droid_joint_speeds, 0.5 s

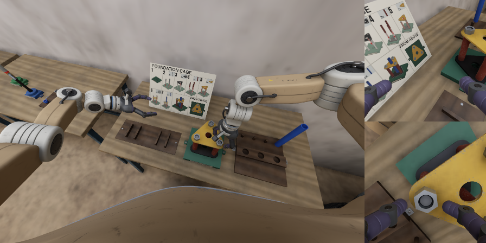R joints 76 28 -104 101 -72 -16 131, 336 -210 189, 0 0 -100, 86 51 0, 42, tips 0 -30 146, 0 29 146. L joints 49 15 -19 33 -73 -4 87, 522 109 253, 25 -83 -50, -96 -28 0, 83, tips 0 50 146, 0 -50 146. Torso joints 729. Base. Head -5 57. Camera 86 -6 773, 54 -5 -84, -9 -100 0

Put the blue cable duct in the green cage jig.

[-0.07, 0.95, 0.20, 0.46, 0.29, 0.18, 0.46, 0.59, 0.000, 0.000, 0.000, 0.000, 0.000, 0.000, 0.00, 0.00, 0.00, 0.01, 0.00, 0.00, 0.00, 0.34, 0.000, 0.000, 0.000, 0.000, 0.000, 0.000, -0.001, 0.000, 0.000, 0.000, 0.00, 0.00]
